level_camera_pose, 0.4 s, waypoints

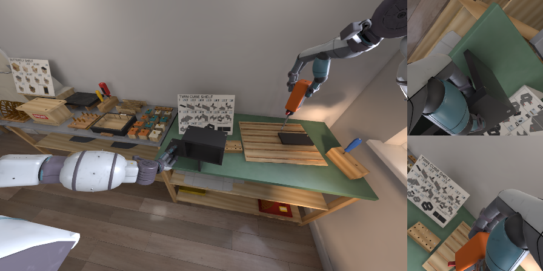R 332 222 452, -1 100 3, -18 -3 98, 33, tips 1 29 150, 31 76 154, 8 88 155. L -170 635 509, 42 0 91, 0 -100 0, 10, tips 20 -36 155, 30 -66 153, 6 -66 154. Base. Camera 755, 0 71 71, 100 0 0
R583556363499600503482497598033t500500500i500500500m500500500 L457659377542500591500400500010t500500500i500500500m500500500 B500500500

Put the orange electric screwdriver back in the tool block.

R583555363500600503482497598018t513539489i499480492m499483495 L452658378542500591500400500000t501481495i499510496m501506498 B500481500
